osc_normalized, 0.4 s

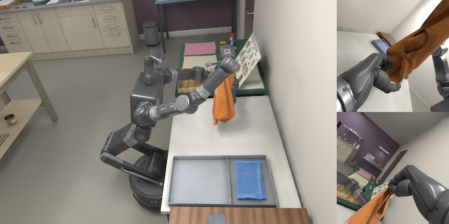R 537 -48 541, -6 70 -71, -6 70 71, 0, tips 13 41 124, 21 50 125, 2 48 126, -13 47 122, -28 49 109. L 523 42 159, -75 -66 -8, -66 75 0, 55, tips 15 -12 124, 21 -82 125, 4 -82 126, -13 -82 122, -28 -85 109. Base. Camera 576 -1492 1305, -21 76 -61, 98 17 -13

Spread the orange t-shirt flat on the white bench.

[-0.028, 0.001, 0.199, -0.004, -0.010, -0.001, 1.00, 0.000, 0.000, 0.000, 0.000, 0.000, 0.000, 0.000, 0.000, 0.000, 0.000, 0.000, 0.000, 0.000, 0.000, 0.000, -0.011, -0.001, 0.198, -0.004, -0.011, 0.001, -0.15, 0.000, 0.000, 0.000, 0.000, 0.000, 0.000, 0.000, 0.000, 0.000, 0.000, 0.000, 0.000, 0.000, 0.000, 0.000, 0.000, 0.000, 0.000]
